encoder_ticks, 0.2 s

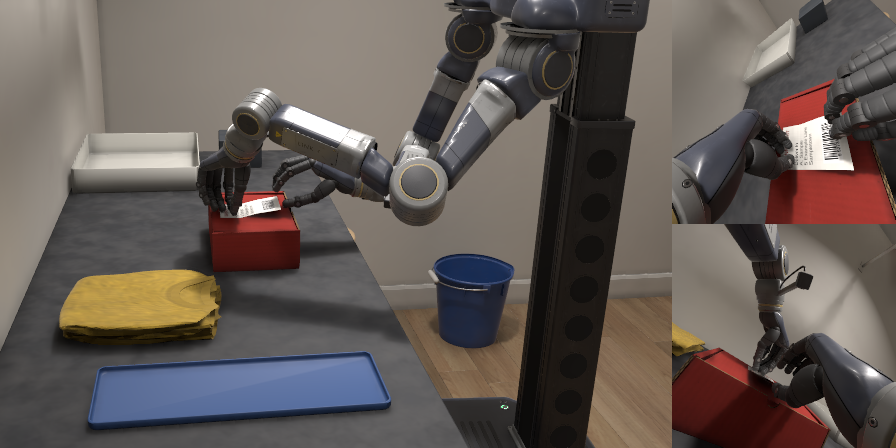R joints 21 20 -93 90 102 69 -86, 491 54 887, 87 6 -50, 50 4 87, 22, tips 15 28 124, 21 65 126, 4 65 125, -12 66 122, -28 68 109. L joints 24 54 -50 69 63 -73 -36, 591 75 870, 3 -5 -100, -49 87 -6, 8, tips 15 -35 124, 21 -58 125, 4 -58 125, -12 -59 122, -28 -61 109. Torso joints 541. Base. Camera 550 1546 1355, -10 -94 -33, -99 10 3
2284,2281,986,3069,3212,2828,1074,22,15,28,124,21,65,126,4,65,125,-12,66,122,-28,68,109,2320,2659,1479,2837,2766,1218,1633,8,15,-35,124,21,-58,125,4,-58,125,-12,-59,122,-28,-61,109,541,0,0,2048

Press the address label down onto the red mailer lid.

2344,2274,931,3103,3209,2830,1058,24,15,28,124,21,67,126,4,67,125,-12,67,122,-28,69,109,2319,2648,1476,2826,2765,1228,1621,12,14,-31,126,21,-58,125,4,-59,125,-12,-60,122,-28,-61,109,540,0,0,2048
